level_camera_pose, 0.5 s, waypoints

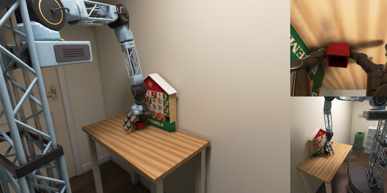R -75 514 1216, -6 97 25, -91 5 -42, 48, tips 0 -38 176, 30 112 167, 0 34 178, -30 112 167. Camera 562, -2 25 97, 100 7 0
R481628554494597525409505458048t500500500i500500500m500500500r500500500

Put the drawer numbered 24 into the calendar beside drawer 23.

R483610549502596527401505487034t500506499i500485509m500490498r500487508
